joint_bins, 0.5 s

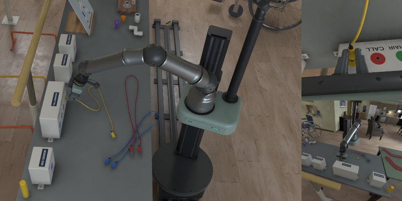R joints 50 48 -32 85 39 36 -26, 259 -641 76, 11 -35 -93, 95 30 0, 13. Torso joints 500. Base. Camera 1485 14 1523, -68 -13 -72, -29 95 10

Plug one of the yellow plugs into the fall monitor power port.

131 136 127 113 127 134 132 0 128 128 128 128
